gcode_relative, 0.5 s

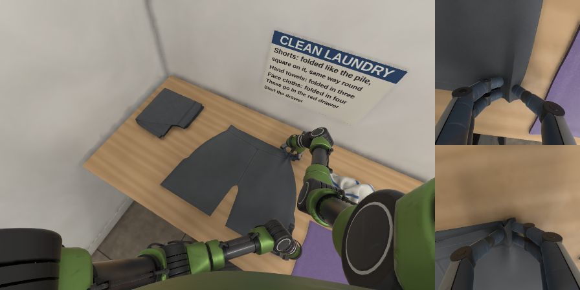R 548 -411 817, 1 0 -100, -64 -77 0, 12, tips 0 -15 144, 12 15 145, -12 14 145. L 127 -263 817, 0 0 -100, -49 -87 0, 14, tips 0 16 144, 12 -15 145, -12 -15 145. Base. Head -5 60. Camera 97 -6 1760, 50 -4 -87, -9 -100 0

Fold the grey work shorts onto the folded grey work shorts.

T1 G91 G1 X0.5 Y0.0 Z1.1 A0.0 B0.0 C0.0 S2.6
T1 M100 (thumb) 0.0 11.4 -3.5
T1 M100 (index) 0.0 -10.5 -3.2
T1 M100 (middle) 0.0 -9.3 -3.3
T2 G91 G1 X-0.1 Y-0.1 Z0.4 A0.0 B0.0 C0.0 S0.0
T2 M100 (thumb) 0.0 -16.7 -6.3
T2 M100 (index) 0.0 12.8 -3.8
T2 M100 (middle) 0.0 12.8 -3.8
